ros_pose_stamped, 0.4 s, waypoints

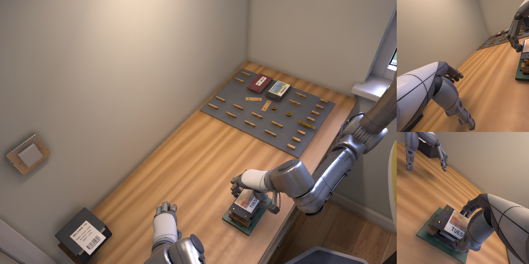R 421 -66 75, 2 -1 -100, 95 -30 2, 67, tips 12 9 134, 26 92 136, 7 92 135, -11 46 63. L 610 87 66, 5 -33 -94, -53 79 -31, 104, tips 9 10 133, 25 -112 135, 6 -113 135, -11 -113 131. Base. Camera 342 416 956, 28 -60 -75, -94 -33 -9
right_pose: {position: {x: 0.4215, y: -0.0660, z: 0.0755}, orientation: {x: 0.806, y: 0.592, z: 0.006, w: 0.010}}
right_gripper: {position: 0.0666}
right_thumb: {thumb_x: 0.0118, thumb_y: 0.0092, thumb_z: 0.1340}
right_index: {index_x: 0.0257, index_y: 0.0921, index_z: 0.1357}
right_middle: {middle_x: 0.0071, middle_y: 0.0918, middle_z: 0.1354}
right_ring: {ring_x: -0.0113, ring_y: 0.0459, ring_z: 0.0627}
left_pose: {position: {x: 0.6104, y: 0.0867, z: 0.0664}, orientation: {x: 0.279, y: -0.945, z: 0.170, w: 0.022}}
left_gripper: {position: 0.1037}
left_thumb: {thumb_x: 0.0088, thumb_y: 0.0099, thumb_z: 0.1331}
left_index: {index_x: 0.0249, index_y: -0.1124, index_z: 0.1349}
left_middle: {middle_x: 0.0065, middle_y: -0.1126, middle_z: 0.1353}
left_ring: {ring_x: -0.0113, ring_y: -0.1133, ring_z: 0.1313}
base: {forward: 0.0000, left: 0.0000, turn_left: 0.000}

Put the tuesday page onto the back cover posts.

right_pose: {position: {x: 0.4210, y: -0.0649, z: 0.0737}, orientation: {x: 0.806, y: 0.592, z: 0.005, w: 0.010}}
right_gripper: {position: 0.0519}
right_thumb: {thumb_x: 0.0118, thumb_y: 0.0153, thumb_z: 0.1340}
right_index: {index_x: 0.0255, index_y: 0.0895, index_z: 0.1357}
right_middle: {middle_x: 0.0068, middle_y: 0.0883, middle_z: 0.1345}
left_pose: {position: {x: 0.6103, y: 0.0868, z: 0.0665}, orientation: {x: 0.279, y: -0.945, z: 0.170, w: 0.022}}
